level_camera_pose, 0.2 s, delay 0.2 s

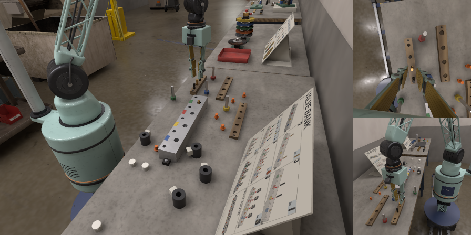R 77 490 1073, 0 100 0, 78 0 -62, 31. Base. Camera 582, -4 59 81, 100 7 0
R519623518500600500578500438031 B500500500

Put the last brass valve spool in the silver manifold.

R519626518500600500578500438031
